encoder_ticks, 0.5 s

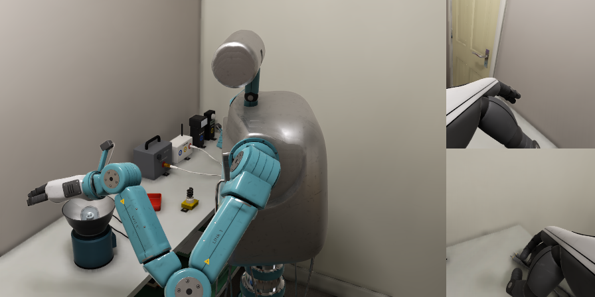R joints -34 14 44 121 -22 -89 147, 95 -657 53, 28 -69 -66, -93 -37 0, 10, tips 17 29 106, 17 65 108, 6 43 74. L joints 38 41 -11 129 38 -77 92, 547 212 314, 45 -70 -55, -84 -54 -1, 96, tips 15 12 123, 21 -106 124, 4 -106 125. Torso joints 287. Base. Camera 147 1171 878, 0 -91 -41, -100 -2 4
1662,2204,2546,3426,1802,1038,3720,10,17,29,106,17,65,108,6,43,74,2478,2517,1922,3520,2476,1177,3091,96,15,12,123,21,-106,124,4,-106,125,287,0,0,2048

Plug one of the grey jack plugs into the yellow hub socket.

1632,2201,2608,3391,1894,1034,3681,10,17,29,106,17,65,108,6,44,74,2477,2517,1922,3520,2475,1179,3091,96,15,12,123,21,-106,124,4,-106,125,287,0,0,2048
